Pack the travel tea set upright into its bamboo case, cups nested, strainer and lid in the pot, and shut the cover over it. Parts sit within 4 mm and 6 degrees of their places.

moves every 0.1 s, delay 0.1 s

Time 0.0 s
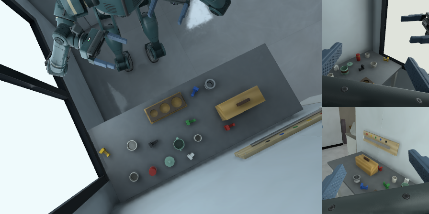C583 R461689324595508469473469409110e372749331 L500687358466506406408520535110e567741407

hold
R500498500 L500498500
R500492500e500492500 L500492500e500492500
R500485500e500485500 L500485500e500485500
R500478500e500478500 L500478500e500478499
R500474500e502474498 L500474500e500474498
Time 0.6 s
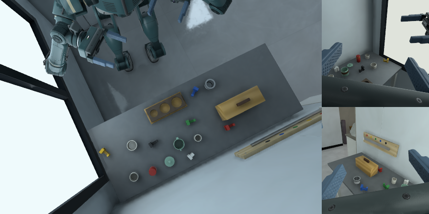C583 R461684324595508469473469409110e372745331 L500682358466506406408520535110e567738407

R500475500e501475499 L500475500e500475498
R500479500e500479500 L500479500e500478500
R500481500e500481500 L500480500e500480500
R500482500e500482500 L500482500e500482500
R500482500e500482500 L500482500e500482500
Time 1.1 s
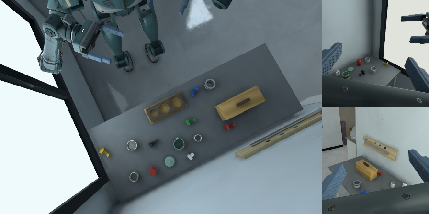C583 R461672324595508469473469409110e373733331 L500670358466506406408520535110e567725406

R500482500e500482500 L500482500e500482500
R500482500e500482501 L500482500e500482500
R500481500e500481501 L500481500e500481500
R500481500e499481501 L500482500e500482501
R500486500e498486502 L500486500e500486503
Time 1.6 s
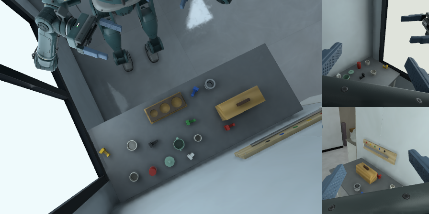C583 R461662324595508469473469409110e373724331 L500660358466506406408520535110e567716406

hold
hold
hold
L500499500
hold
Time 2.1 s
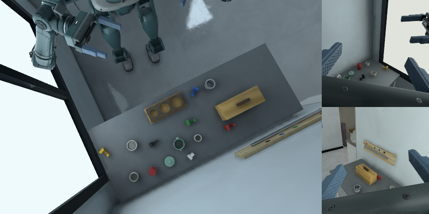C583 R461660324595508469473469409110e372720331 L500658358466506406408520535110e567712407

hold
B506503500
B515508500
B527514500
B537519500
B546524500
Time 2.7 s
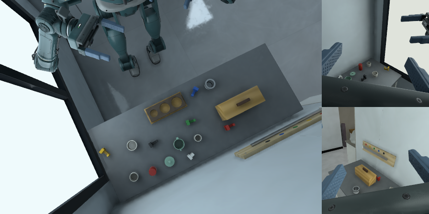C583 R466660320595508469473469409110e377720327 L505657354466506406408520534110e572712403

B552528500
B556530499
B559531499
B559531500
B557530500
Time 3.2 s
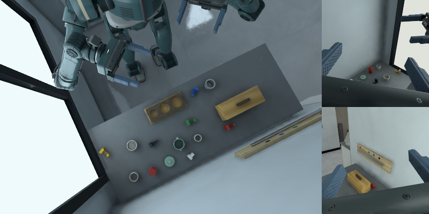C583 R489660299595508469473469409110e400720307 L528658333466506406408520535110e595712382

B552527500
B546524500
B538520500
B528515499
B517509499
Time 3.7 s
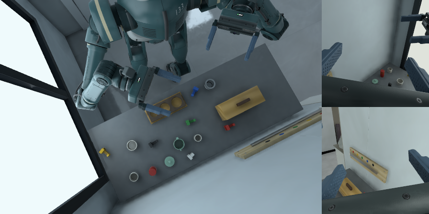C583 R511660279595508469473469409110e422720287 L550658313466506406408520535110e617712362

hold
hold
hold
hold
hold
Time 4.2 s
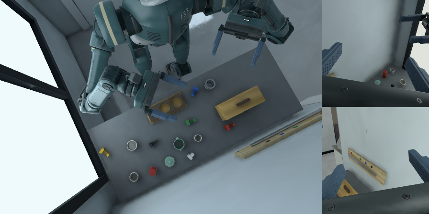C583 R514660276595508469473469409110e425720284 L553657310466506406408520535110e620712358

hold
hold
R498506497502502501500
R495514493504504501497
R490527488507508502500
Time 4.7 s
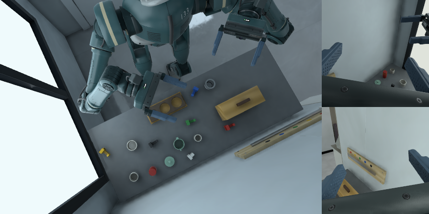C583 R514662275594509467471471409109e425720284 L553658310466506406408520535110e620712358

R485537484509511504497
R483544481511513505500
R482546480512514505500
R482547481513515505500
R481547482513515505495
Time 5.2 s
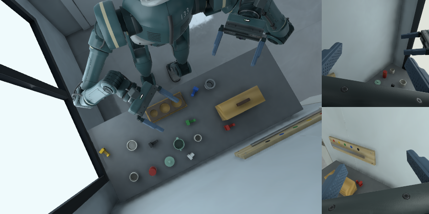C583 R505683266584523451454484413104e415728290 L553658310466506406408520535110e620712358

R481547482512514505500
R481547482512514505497
R480548483513514505500
R480548484513515505500
R480547485512515505500
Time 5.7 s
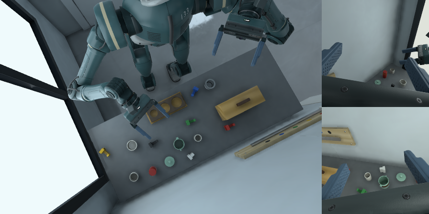C583 R495708257567543439433498426096e406735299 L553658310466506406408520535110e620712358

R480547486512514505495
R479547486512514505500
R479547487512514504500
R479547488513515504500
R479547489513515505495
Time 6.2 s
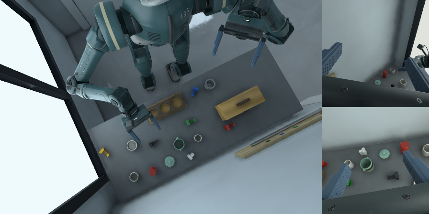C583 R484733250546561436416505446091e402740307 L553658310466506406408520535110e620712358

R479546490512514505500
R478546490512514505500
R478547491513514505500e504511507
R478547492513514505495
R478546493512514505500
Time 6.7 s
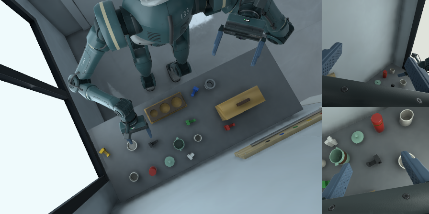C583 R473757245523579443405506471082e402745311 L553658310466506406408520535110e620712358

R478545493512514505500
R479544494512514505500
R480541494511513504497
R485531496508510503500
R490519497505506502500
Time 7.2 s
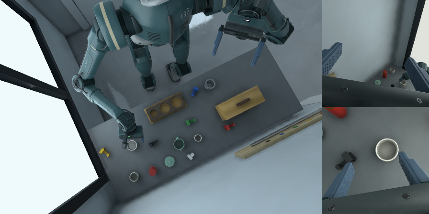C583 R462780242503590457400502496078e405749313 L553658310466506406408520535110e620712358

R496508499502503501500
R499503500
R500500500
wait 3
R499504498
R497509496500500501495
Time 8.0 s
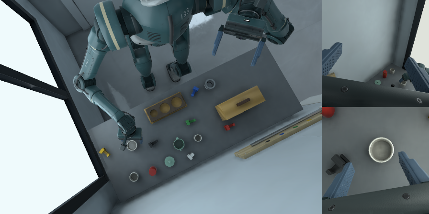C583 R460783241500592460400500500078e406749313 L553658310466506406408520535110e620712358

R494518493
R493523490501501501495
R494524490
R497521491
R498517493
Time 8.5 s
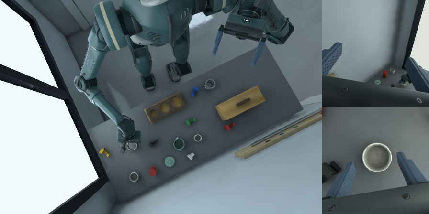C583 R457792237499592461400499501073e407751313 L553658310466506406408520535110e620712358

R499512495
R500506497
hold
hold
R500500500500500500460
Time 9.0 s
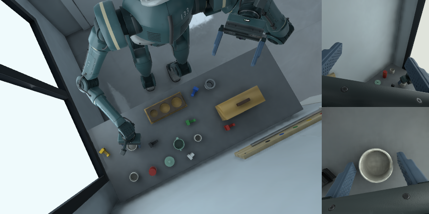C583 R457798235499592461400499501073e409752313 L553658310466506406408520535110e620712358

R500500500500500500460
R500500500500500500460
R500500500500500500460
R500500500500500500490
R500500500500500500490
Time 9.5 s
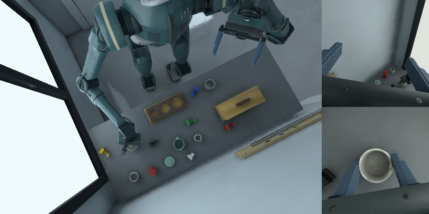C583 R457798235499592461400499501055e409752313 L553658310466506406408520535110e620712358

R500500500500500500490
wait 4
R500492500500499500500
R501483501500497500500
R503469503500492500500
R507460507500488500500
R513459514500484500500
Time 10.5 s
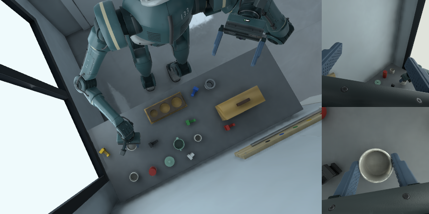C583 R458789236502592461400499493054e407749312 L553658310466506406408520535110e620712358

R521466522500482500500e495494498
R528477531500482500500
R534489538501483500500
R537496541501483500500
R538499541500484500500
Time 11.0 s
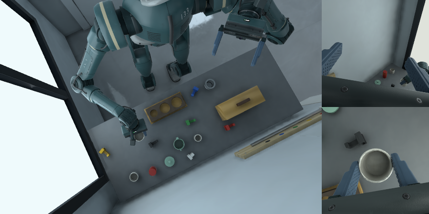C583 R471776251514592463407499463054e404747311 L553658310466506406408520535110e620712358

R536500540500483500500
R535501539500482500500
R535500539501482500500
R534501539501483500500
R534503539500482500500
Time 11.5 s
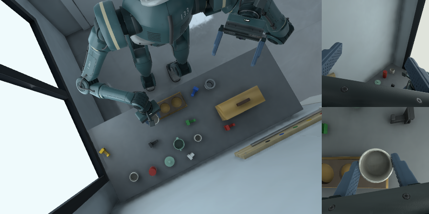C583 R490776272524592470424499436054e409751311 L553658310466506406408520535110e620712358

R532506537500482499500
R525511529500483499500
R516514519501484500500
R508515509501488500500
R503512503500493500500
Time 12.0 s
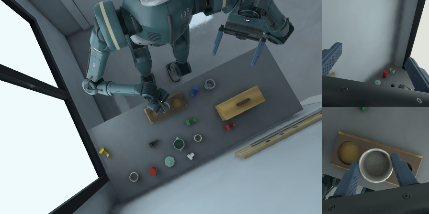C583 R503781287532592479447500416054e415754311 L553658310466506406408520535110e620712358

R500507501
hold
hold
hold
R500505499
R500511499
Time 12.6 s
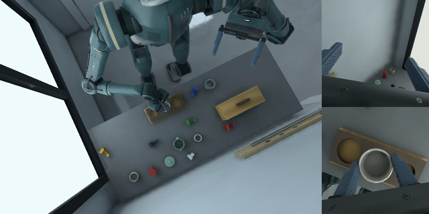C583 R503783287533592480450499414054e414754312 L553658310466506406408520535110e620712358

R499516500501500500500
R499518500
R499517500
R500514500
R500513500e499504507
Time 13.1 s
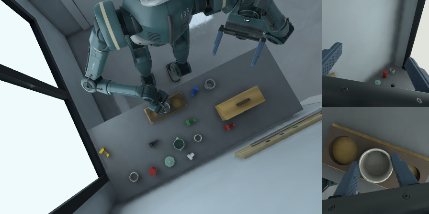C583 R503792287533592481450500414054e413756315 L553658310466506406408520535110e620712358

R500511501e499504507
R500506500e499502504
R500502500e499501501
hold
hold
R500500500500499500514
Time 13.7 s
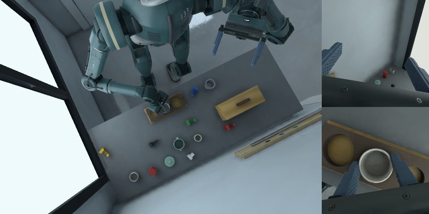C583 R503796287533592481450500414054e413757317 L553658310466506406408520535110e620712358

hold
R500500500500500500500
hold
hold
hold
R500493500
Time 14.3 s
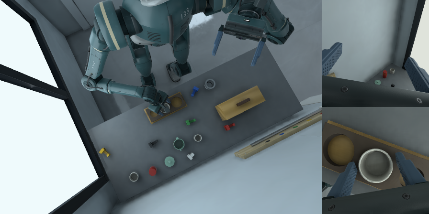C583 R503796287533592481450500413068e413757317 L553658310466506406408520535110e620712358

R499485499500501500500
R496473491500507499500
R491467481499513499500
R485471467499514499500
R479481457499513499500
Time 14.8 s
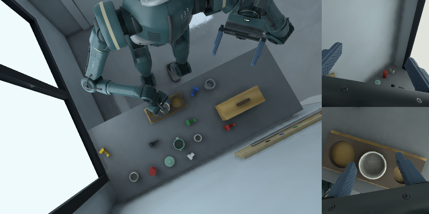C583 R501786283532592477442500418068e413755314 L553658310466506406408520535110e620712358

R476490451499512499500
R476496450499511499500
R476499450499511499500
R475500450499511499500
R475500449499512500500
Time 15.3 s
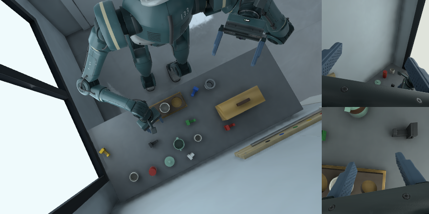C583 R489780259528591469426500433068e410750309 L553658310466506406408520535110e620712358

R475500450499512500500
R476499450498513499500
R475499450498513499500
R475500450498513500500
R475500450498513500500
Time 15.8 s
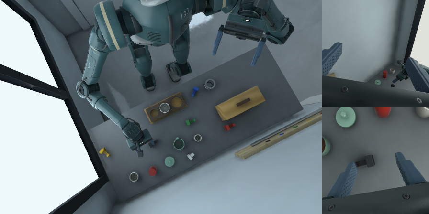C583 R477780232522590462413500451068e412746304 L553658310466506406408520535110e620712358

R475501451498512500500
R476502451498511500500
R477504455498511500500
R481506462499512500500
R488506476499511500500
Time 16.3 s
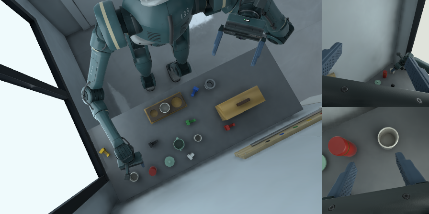C583 R464781207513589456404500471068e420741296 L553658310466506406408520535110e620712358

R495505489498508500500
R499503497
hold
hold
hold
R500505497
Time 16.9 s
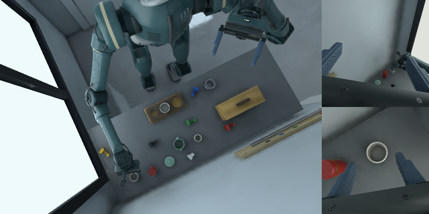C583 R460783200508588453402499482068e424739293 L553658310466506406408520535110e620712358

R500512493500500500495
R501520488
R501525486
R501522488
R501515492
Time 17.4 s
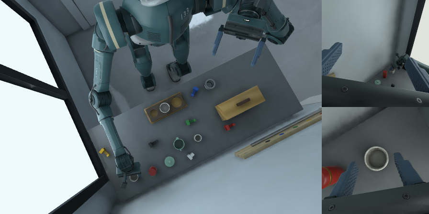C583 R460791196508588453402499482063e430739291 L553658310466506406408520535110e620712358

R501507495
hold
hold
R500500500500501500460
R500500501500501500460
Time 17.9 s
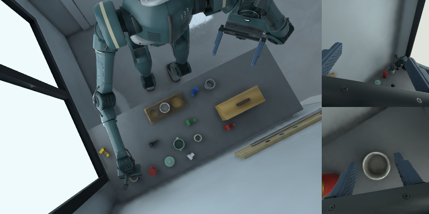C583 R461795193508588453402499482063e434738290 L553658310466506406408520535110e620712358

R500500500500500500460
R500500500500500500460
R500500500500500500490
R500500500500500500490
R500500500500500500490
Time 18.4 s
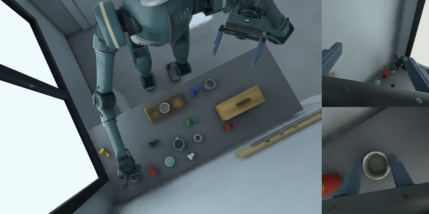C583 R461795193508588453401499483046e434738290 L553658310466506406408520535110e620712358

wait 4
R500493500500499500500
R501484501500497500500
R503470505500493500500e488499502
R506461512500488500500e482500504
R512462525500485500500
R517469537500484500500
